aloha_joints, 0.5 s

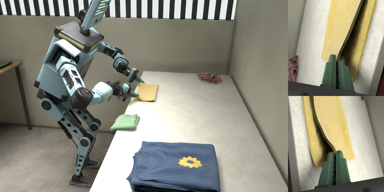R joints 82 52 -90 130 -11 -51 2, 490 -107 836, 79 45 -41, 46 0 89, 3. L joints 71 55 -78 132 -9 -58 -6, 495 154 836, 85 -30 -44, -46 1 -89, 3. Torso joints 384. Base. Camera 722 -1649 1540, -11 90 -41, 99 12 0
[1.238, 0.956, -1.355, 2.308, -0.154, -1.015, -0.098, 0.03, 1.432, 0.908, -1.574, 2.271, -0.184, -0.898, 0.041, 0.03, 0.384, 0.000, 0.000, 0.000]

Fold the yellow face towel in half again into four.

[1.241, 0.961, -1.352, 2.327, -0.146, -1.030, -0.103, 0.18, 1.457, 0.913, -1.599, 2.292, -0.184, -0.916, 0.054, 0.18, 0.383, 0.000, 0.000, 0.000]
